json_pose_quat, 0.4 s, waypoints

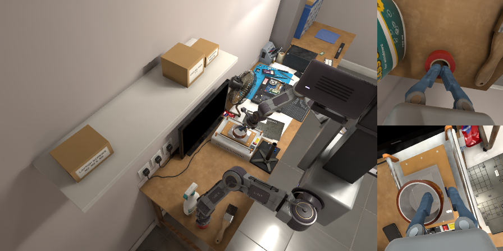R 478 -260 138, 42 0 -91, 0 -100 0, 30. L 364 335 33, 0 0 -100, -100 3 0, 0. Base. Camera 185 678 1366, 37 -48 -79, -80 -60 -1
{"right": {"position": [0.478, -0.260, 0.138], "rotation": [0.000, 0.977, -0.001, 0.215], "gripper": 0.030}, "left": {"position": [0.364, 0.335, 0.033], "rotation": [0.001, -0.695, 0.719, 0.000], "gripper": 0.000}, "base": [0.000, 0.000, 0.000]}

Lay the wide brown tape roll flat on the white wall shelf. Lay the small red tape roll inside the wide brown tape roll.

{"right": {"gripper": 0.000}, "left": {"position": [0.364, 0.335, 0.023], "rotation": [0.001, -0.698, 0.716, 0.000]}}
